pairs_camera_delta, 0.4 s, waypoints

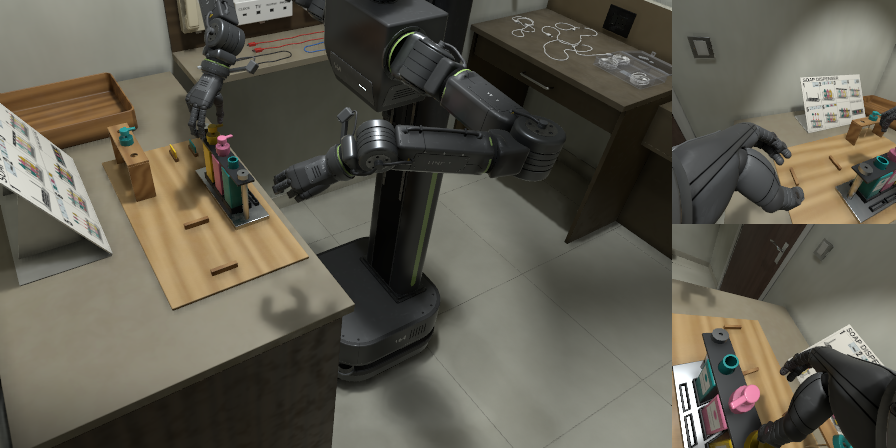R -292 -225 1276, -5 75 66, -47 57 -68, 62, tips 12 2 104, 20 77 106, 5 76 105, -8 33 53, -18 33 47. L -84 -80 1047, -37 18 91, 85 -32 41, 36, tips 12 -15 104, 20 -63 106, 5 -63 106, -9 -34 56, -18 -33 50. Base. Camera 1698, 4 -75 -66

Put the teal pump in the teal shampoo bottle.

R: position x=-165 y=-26 z=+27 rotation rx=+1.3 ry=-15.5 rz=-14.0 grip=+1 thumb thumb_x=+0 thumb_y=+0 thumb_z=+0 index index_x=+0 index_y=+0 index_z=+0 middle middle_x=+0 middle_y=+1 middle_z=+0 ring ring_x=+0 ring_y=+0 ring_z=+1 little little_x=+0 little_y=+0 little_z=+3 | L: position x=-1 y=+0 z=+0 rotation rx=+0.0 ry=+0.0 rz=-0.1 thumb thumb_x=+0 thumb_y=+1 thumb_z=+1 middle middle_x=+0 middle_y=-1 middle_z=+0 little little_x=+0 little_y=+0 little_z=+0 | base forward=+0 left=+0 turn_left=+0.0
